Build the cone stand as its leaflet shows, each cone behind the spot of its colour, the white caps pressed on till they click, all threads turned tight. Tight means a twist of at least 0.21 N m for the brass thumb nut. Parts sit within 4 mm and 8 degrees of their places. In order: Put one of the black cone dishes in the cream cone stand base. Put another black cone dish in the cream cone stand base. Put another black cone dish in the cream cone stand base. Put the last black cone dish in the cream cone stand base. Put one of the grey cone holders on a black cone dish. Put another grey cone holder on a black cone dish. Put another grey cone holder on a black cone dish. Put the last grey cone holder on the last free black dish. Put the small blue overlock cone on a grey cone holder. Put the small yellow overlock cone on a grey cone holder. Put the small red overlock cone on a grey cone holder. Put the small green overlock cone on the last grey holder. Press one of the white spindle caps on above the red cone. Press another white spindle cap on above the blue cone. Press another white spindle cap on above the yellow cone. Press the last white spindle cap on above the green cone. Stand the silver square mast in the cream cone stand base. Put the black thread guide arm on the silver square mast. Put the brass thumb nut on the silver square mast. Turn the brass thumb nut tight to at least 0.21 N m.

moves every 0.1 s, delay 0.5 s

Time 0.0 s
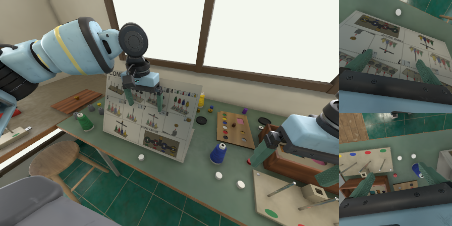C540 R562563275499600500405500531110e626521232 L477567335500600500405500530110e406524308 E518540

hold
R500498500e500504502 L500497500e499502501
R500492500e500509506 L500491500e501506503
R500485500e500508508 L500484500e503505504
R500478500501500500500e498503508 L500478500501500500500e504500503
R500473500e496498508 L500473500e505494502
R500473500e496493507 L500473500e505491501
R501477500e496490504 L500476500e505490500
R501483500e497492503 L500482500e504491499
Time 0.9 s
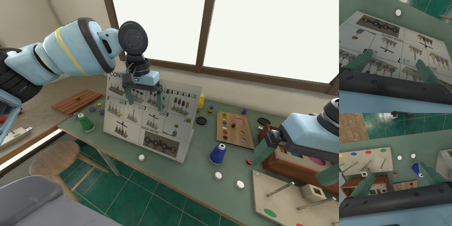C540 R562563275499600500405499531110e626525234 L478566335500600500405500530110e407527309 E518540

R500483500500500499500e497491502 L500483500e503490499
R500482500e496488501 L501482500e503488498
R500479499e496488500 L500480500501500500500e503487498
R500478500e496487499 L500478500e503486497
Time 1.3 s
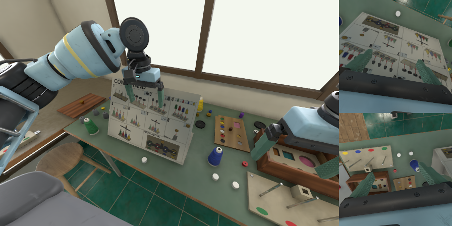C540 R563561278499600501405499531110e626534240 L478564338500600501405500530110e410535312 E518540

R500480500e495487499 L500479500500500500500e505486496
R500482500e495488497 L500482500e505487496
R500488500e496491496 L500489500499500500500e504491495
R500496501499501500500e497498498 L500497501e505499497
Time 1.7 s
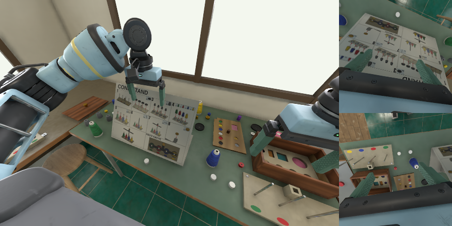C540 R564562281500600501405500531110e625538243 L479565341500600501405500530110e412539315 E518540

R500501501e498503500 L500503501499500501500
hold
hold
hold
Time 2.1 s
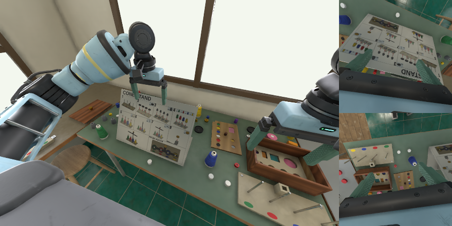C540 R565564286500600501405500531110e625544248 L481568346500600501405500530110e416544318 E518540

hold
L500486500e500489500
L500474500e501477500
L500471499e501474499
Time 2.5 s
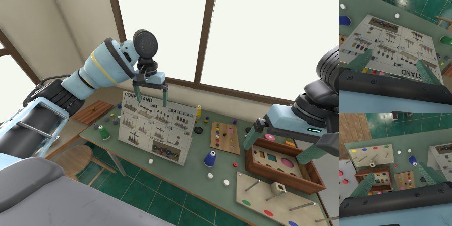C540 R566568288500600500405500531110e624547249 L482572348499600499405499530110e418547319 E518540

L500475499e501477498
R500500500 L500485500e502486499
Le499496499
L500500500
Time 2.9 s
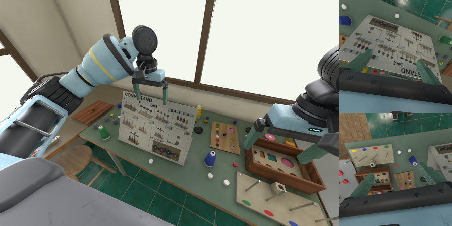C540 R566567288500600500405500531110e624547249 L482567348499600500405500530110e418545319 E518540

hold
hold
hold
hold
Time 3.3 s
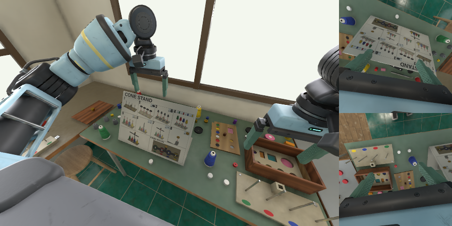C540 R566567288500600500405500531110e624547250 L482559348499600500405499530110e418536319 E518540

L501500501501500499500
L502499502501501498500
L502498503502501497500
L503498505503501496500
L504497507504501495500
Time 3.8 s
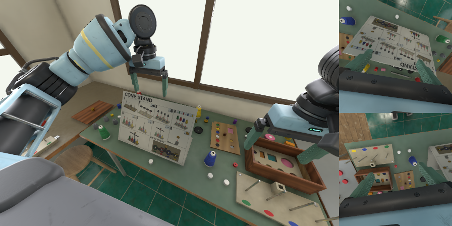C540 R566567288500600500405500531110e624547249 L482559348499600500405499530110e418536319 E518540

L505497508506501494500
L505496509507501493500
L506496511507502492500
L507495513509502492500e491500497
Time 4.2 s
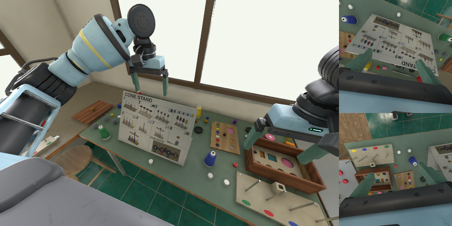C540 R566567288500600500405500531110e624547249 L482558349503600502405502531110e418536319 E518540

L507494514510501491500e490500497
L508491515511502490500e490500497
L508491516512503490500e490501497
L508486517514502489500
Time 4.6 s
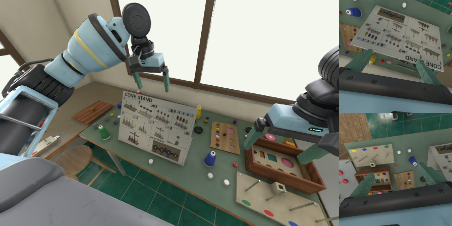C540 R566567288500600500405500531110e624547249 L485557353512599511406508533110e416537318 E518540

L508484517515503489500
L508481517516504489500
L508477516518504488500e485502494
L506473515519505488500e483501493
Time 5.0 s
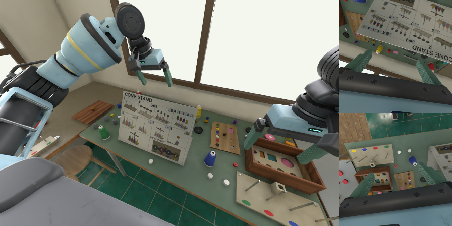C540 R566567288500600500405500531110e624547249 L488554359526593525409515538110e412538317 E518540

L505469513521506488500e484502493
L505466510522506489500e485503493
L503463507523506489500e484503492
L502461503524507489500e483503491
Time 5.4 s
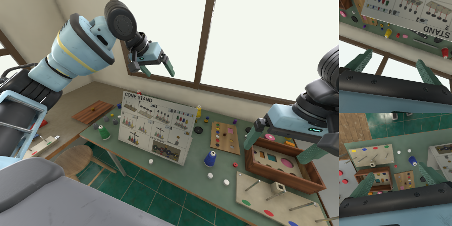C540 R566567288500600500405500531110e624547249 L492547367542579544414520547110e407539315 E518540

L502461500526507490500e486503492
L505468499528506493500e490505494
L511485501526504498500e496509498
L516501502523503501500e501510501
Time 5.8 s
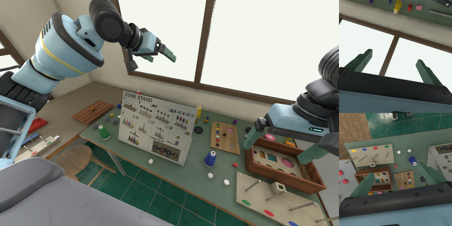C540 R566567288500600500405500531110e624547249 L494533372558554561422516560110e400540312 E518540

L518508501521503503500e502510502
L514505500520503503500e503509502
L506496500521502502500e500510500
L499488500522501501500e497509498
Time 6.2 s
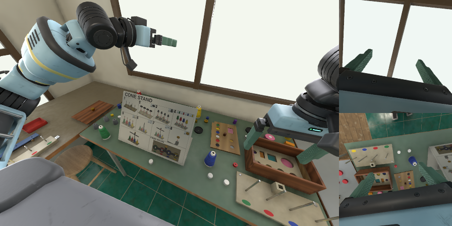C540 R566567288500600500405500531110e625547250 L496518372569520569429499571110e394541309 E518540

L494486500523500501500e495509497
L493486498523500502500e494508496
L494488495523500503500e495508496
L496490492523500504500e495508496
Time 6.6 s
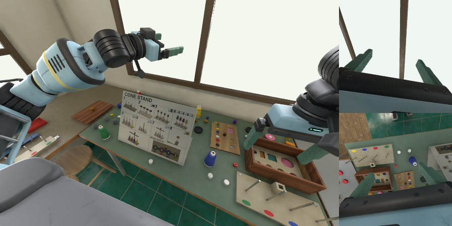C540 R566567288500600500405500531110e624547249 L502519373572500570433473569110e395545310 E518540

L498495490522501506500e495509496
L499499488522501508500e495508496
L500502487522502509500e495508496
L502506487521502511500e495508496
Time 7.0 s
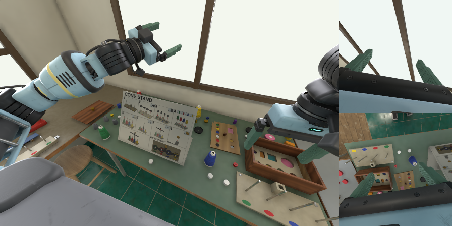C540 R566567288500600500405500531110e624547249 L500513372573479566435449556110e393549308 E518540

L503509485521502513500e495506496
L505507476524505515500e494503495
L506503467525510518500
L505500461524512520500
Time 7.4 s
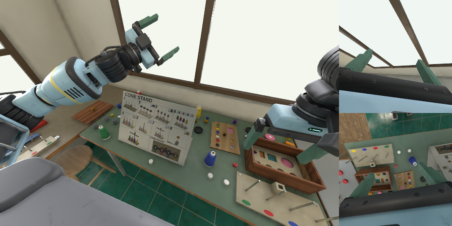C540 R566567288500600500405500531110e624547249 L499512367577467555442426536110e390552307 E518540

L502503462523512520500
L499506465523511520500e493495495
L496510469522510521500e495496496
L493515473520508521500e494494495
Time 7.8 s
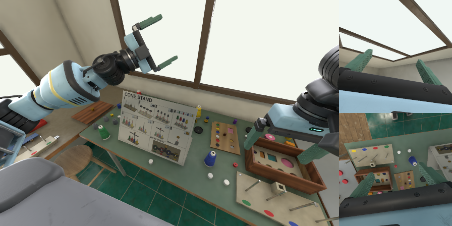C540 R566567288500600500405500531110e624547249 L501515358587468538462408510110e388555304 E518540

L489518478519507521500e493493494
L485520482518506522500e493494494
L482520486517505522500e495493495
L480521491516504522500e494495495
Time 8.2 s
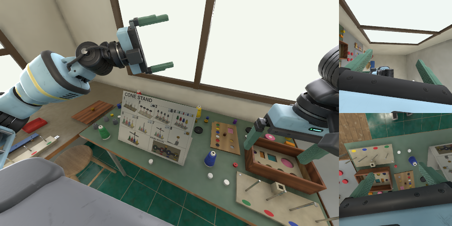C540 R566567288500600500405500531110e624547249 L501517342598488514491402480110e384551302 E518540

L478520495515503521500e496495496
L475519497513502520500e494495494
L473517499512501520500e494495494
L472516501511500520500e495496495
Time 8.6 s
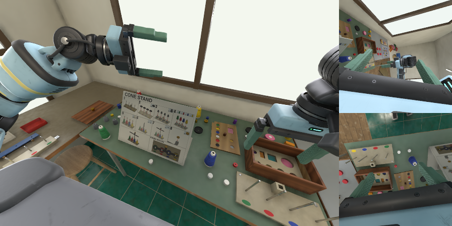C540 R566567288500600500405500531110e624547249 L496525333598518505519414453110e381549299 E518540

L472514503510499519500e496496496
L471512504509499518500e496497496
L471510504509498517500e495497495
L471507503508498515500e496496495
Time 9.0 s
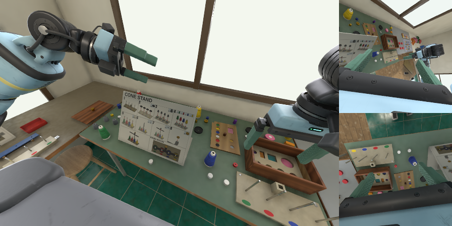C540 R566567288500600500405500531110e624547249 L485533331588547508540435436110e378547297 E518540

L472507503506498515500
L473505504505497514500
L475503503505497512500
L477502502504497511500
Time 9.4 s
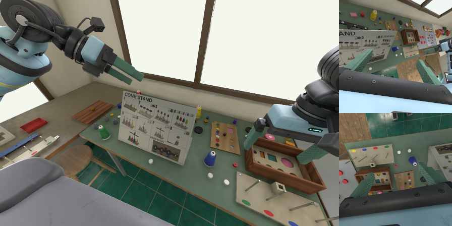C540 R566567288500600500405500531110e624547249 L473539332572567518556459428110e376545294 E518540

L479501502503497510500
L481501502503497509500e499501499
L483501501502497508500e500501500
L485501501502498507500e499501499
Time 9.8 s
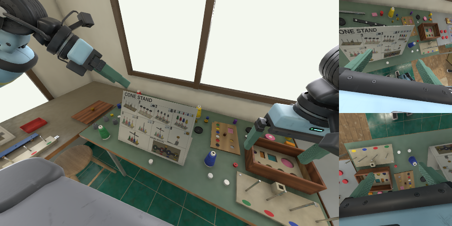C540 R566567288500600500405500531110e624546249 L460541334555579527566479428110e374543292 E518540

L488500501502498505500
L491500500501499504500
L494499500500499503500
L497500500
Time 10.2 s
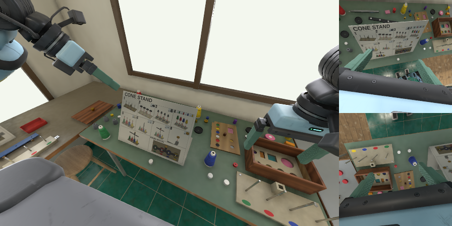C540 R566567288500600500405500531110e624547249 L451542335542584534571493430110e373543291 E518540

L499500500
hold
hold
hold
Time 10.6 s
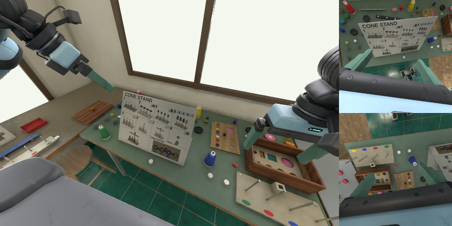C540 R566567288500600500405500531110e624547249 L447542335535586536572499431110e373543290 E518540

E492502
E469506
E436513
E403519
E380524
E372525
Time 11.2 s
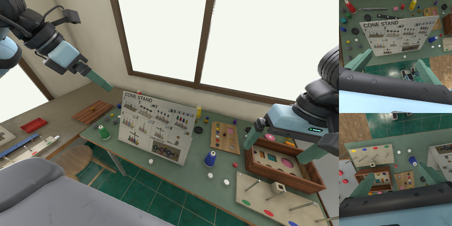C540 R566567288500600500405500531110e624547249 L446542335534587536573500432110e373543290 E518540

E381523
E405519
E440512
hold
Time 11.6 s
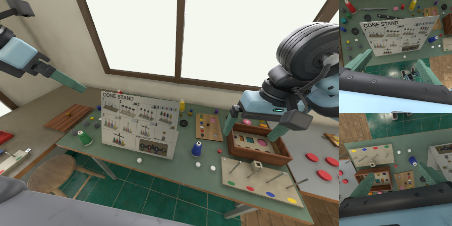C543 R551566301500600500400500510110e617546276 L424541321526587543586500449110e362542261 E506543

hold
hold
hold
hold
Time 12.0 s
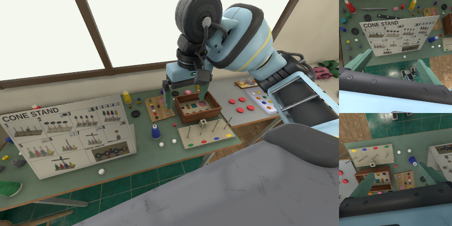C549 R508564318500600500409500459110e577543329 L388539271501587550600500499110e364539189 E476549

hold
R501502504499504500468e507497500
R501505507498508500500e511491499
R502507511497513500500e515487498
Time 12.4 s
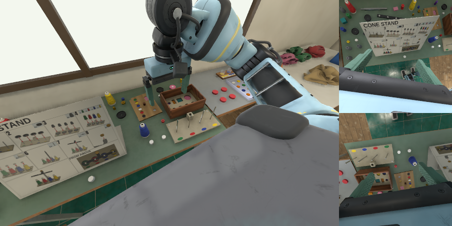C550 R499564318500600500413500450110e566543336 L384538260496587550600500509110e369539175 E470550

R503508514497516500500e516485497
R503510515497518500500e516484496
R502510515497519500500e514485496
R502509516497519500500e510495498
R503510516497518500500e507503499
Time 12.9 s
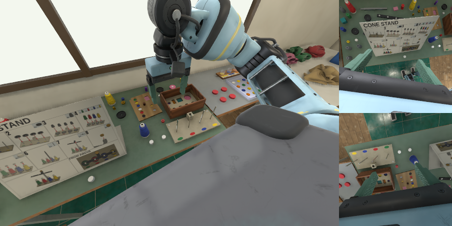C550 R499565320500600498410499457086e569541336 L384538260496587550600500509110e369539175 E470550

R502510516498518500500
R502509516498518500500
R502511515497518500500
R502510516497518501500
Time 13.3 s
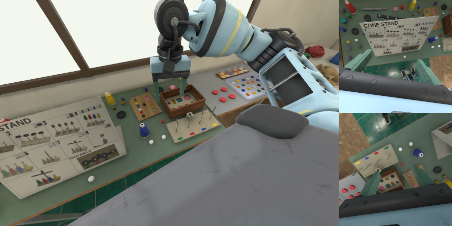C550 R500570327499600493401498484078e575535335 L384538260496587550600500509110e369539175 E470550

R502509516498519501500
R502510515498519501500
R502510515497518501500
R502510516497518501500
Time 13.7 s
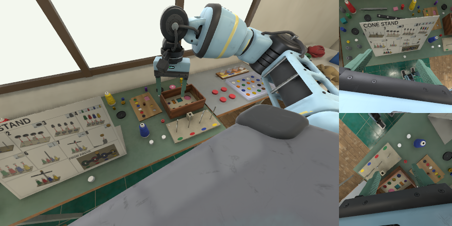C550 R501574334497599489401498512078e578536334 L384538260496587550600500509110e369539175 E470550

R501510517498518502500
R501510516498518502500
R501508514498516502500
R502508514499515502500e507500498
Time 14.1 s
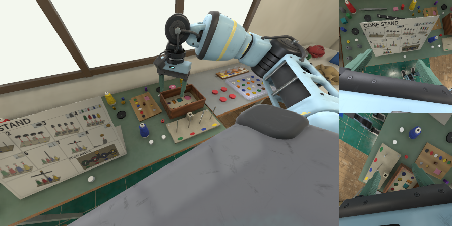C550 R502578341493599487408498539078e581539334 L384538260496587550600500509110e369539175 E470550

R501508515499516502500e504503499
R501509516498518502500e504508499
R501510516498518502500
R502509517499518502500
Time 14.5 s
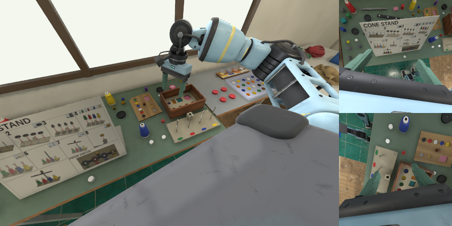C550 R502582348486598486422498563078e583542333 L384538260496587550600500509110e369539175 E470550

R502509517499518503500
R501510517499519503500
R501510517500519503500
R502510517500518503500
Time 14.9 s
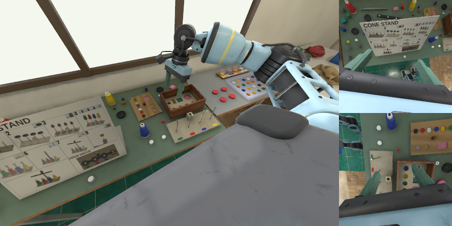C550 R503586355480597487441499580078e585543333 L384538260496587550600500509110e369539175 E470550

R502509518500518503500
R502509518500518503500
R501509516500517502500
R501508515500515502500
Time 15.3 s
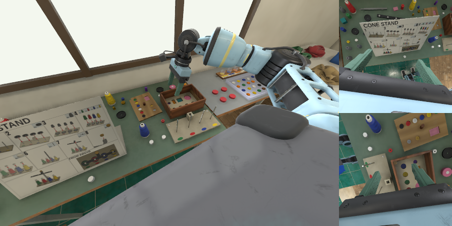C550 R503590362473596492466498594078e587546332 L384538260496587550600500509110e369539175 E470550

R501508515500516503500
R503509517501518503500
R503510518501518503500
R502510518501518503500
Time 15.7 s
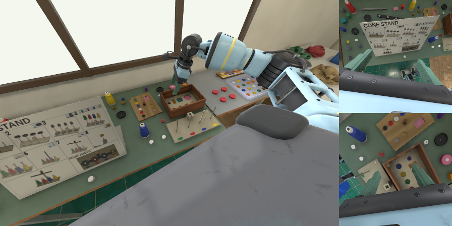C550 R504594370468595499492498600078e589548331 L384538260496587550600500509110e369539175 E470550

R502510518501518503500
R502510518501518503500e499500500
R503509518502519502500
R503508519502519502500
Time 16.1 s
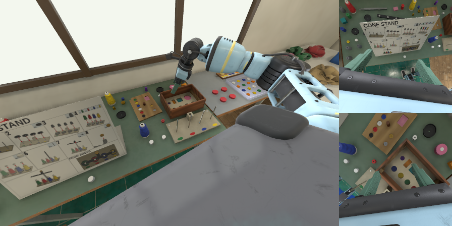C550 R505598377465593508518498598078e590549331 L384538260496587550600500509110e369539175 E470550

R503510518502518502500
R503509519502518503500
R504509518502518503500
R504510518503519502500
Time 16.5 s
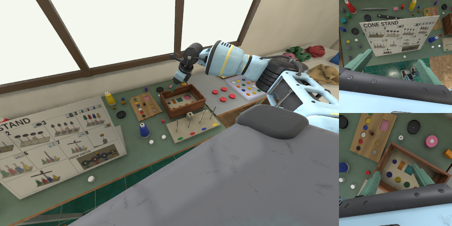C550 R506603385465592519545498590078e589551331 L384538260496587550600500509110e369539175 E470550

R504510518503519502500
R503509518503518502500
R504509518502518502500
R504509516502517502500
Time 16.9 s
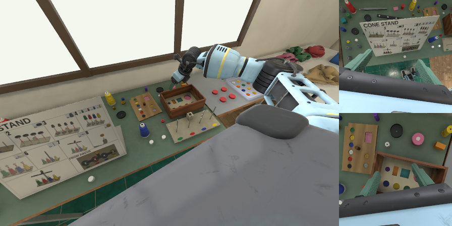C550 R507607393469590530568499574078e588553331 L384538260496587550600500509110e369539175 E470550

R504507513502514501500
R502505509502510501500
R501502504
hold
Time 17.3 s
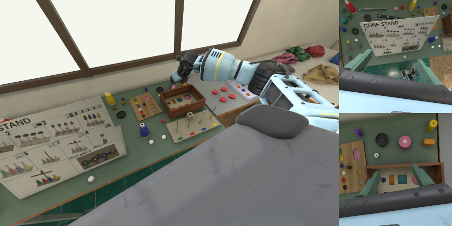C550 R509611401476588541586499552078e585555332 L384538260496587550600500509110e369539175 E470550

hold
R500500500
hold
B502503499
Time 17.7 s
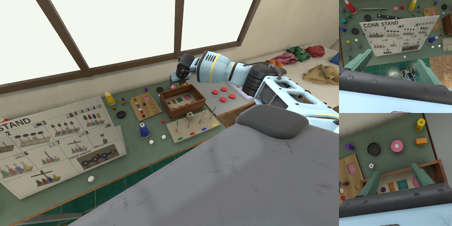C550 R510614406483586547594500535078e581557333 L384538260496587550600500509110e369539175 E470550

B506509496
B511516493
L496502501500500500500 B515522491
B519526490
L499501500 B522530488
B523533487
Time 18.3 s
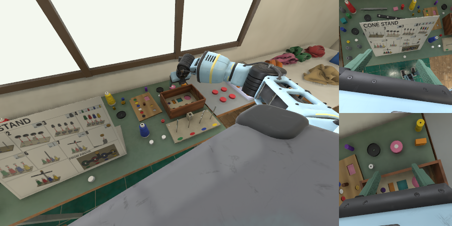C550 R510614407482586547594500535078e580557333 L384538260496587550600500509110e368539175 E470550

B524534486
B524534486
B523532487
B521530488
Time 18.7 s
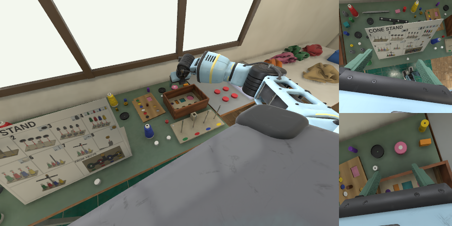C550 R510614407482586547594500535078e581557333 L384538260496587550600500509110e369539175 E470550

B519526489
B515522491
L501499500 B511516493
B507510496
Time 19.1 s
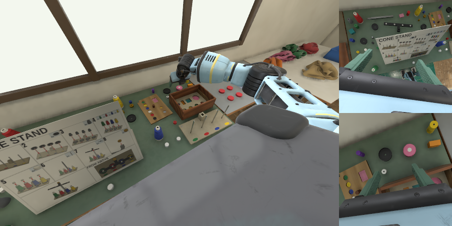C550 R510614407483586547594500535078e581557333 L384538260496587550600500509110e369539175 E470550

hold
hold
hold
hold
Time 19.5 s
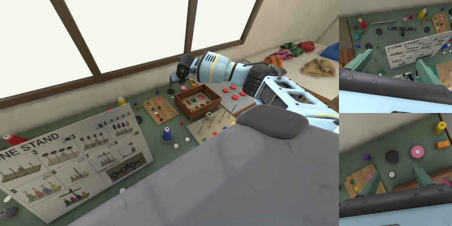C550 R510614406483586547594499535078e581557333 L384538260496587550600500509110e369539175 E470550

hold
hold
hold
hold
